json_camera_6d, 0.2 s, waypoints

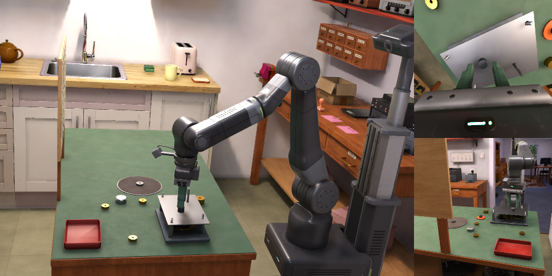R -77 190 1597, -10 94 32, 7 -32 95, 36. Base. Camera 798, 10 -94 -32
{"arm": {"position": [-0.077, 0.190, 1.597], "rotation": [-0.993, -0.112, 0.032, 0.066, -0.316, 0.947], "gripper": 0.036}, "base": [0.000, 0.000, 0.000]}

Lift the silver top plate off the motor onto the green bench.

{"arm": {"position": [-0.078, 0.206, 1.601], "rotation": [-0.993, -0.111, 0.031, 0.065, -0.316, 0.947], "gripper": 0.036}, "base": [0.000, 0.000, 0.000]}
